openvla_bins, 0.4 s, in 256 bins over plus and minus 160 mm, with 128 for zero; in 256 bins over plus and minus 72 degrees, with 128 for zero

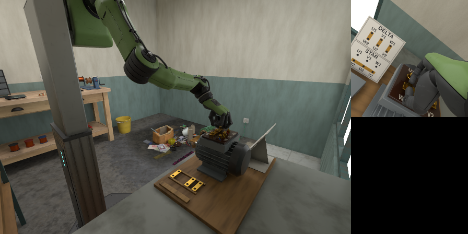R 197 54 709, 7 96 26, 74 12 -67, 2, tips 18 35 106, 18 59 108, 7 44 63, -10 42 57. Base. Camera 469, -1 -95 -32

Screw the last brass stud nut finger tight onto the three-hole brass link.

128 127 130 132 189 145 0 128 128 128 128 128 128 128 128 128 128 128 128 128 128 128
